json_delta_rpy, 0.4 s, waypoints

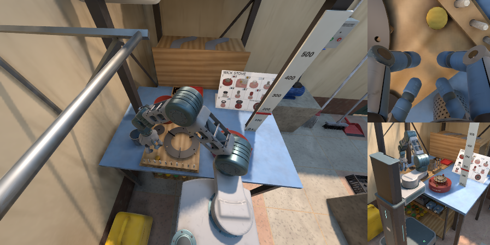R 358 413 64, 0 0 -100, 2 100 0, 39, tips 0 -29 157, 29 0 158, 0 29 157, -29 0 158. Base. Head 7 53. Camera 14 172 794, 60 7 -79, 12 -99 0

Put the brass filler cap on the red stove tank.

{"arm": {"position": {"x": -24.7, "y": -16.7, "z": 26.3}, "rotation": {"roll": 0.0, "pitch": 0.0, "yaw": 0.5}, "thumb": {"thumb_x": 0.0, "thumb_y": -0.5, "thumb_z": 0.1}, "index": {"index_x": -0.4, "index_y": 0.0, "index_z": -0.7}, "middle": {"middle_x": 0.0, "middle_y": 0.4, "middle_z": -0.4}, "ring": {"ring_x": 0.2, "ring_y": 0.0, "ring_z": -0.4}}}
